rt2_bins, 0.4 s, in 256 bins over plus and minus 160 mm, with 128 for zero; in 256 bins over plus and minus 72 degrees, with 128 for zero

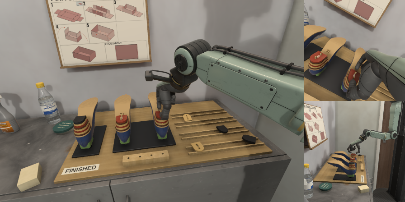R 553 40 143, 9 16 -98, 93 -38 3, 25, tips 22 26 129, 23 86 131, 8 54 77, -14 52 68. Base. Camera 144 282 423, 80 -41 -43, -47 -88 -5

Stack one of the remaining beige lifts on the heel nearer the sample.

0 138 100 143 134 126 103 183 127 124 130 126 133 130 128 126 136 128 127 133 128 128 128
